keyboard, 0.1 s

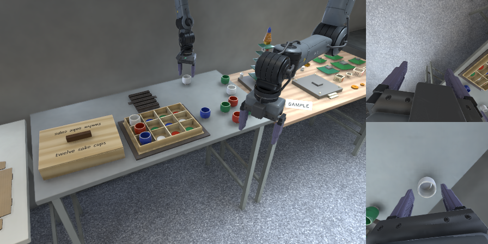R 18 702 1377, 0 100 1, -95 0 32, 66. L 223 502 607, 0 100 0, -78 0 63, 94. Base. Camera 770, 0 61 79, 100 0 0

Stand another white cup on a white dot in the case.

R> f7
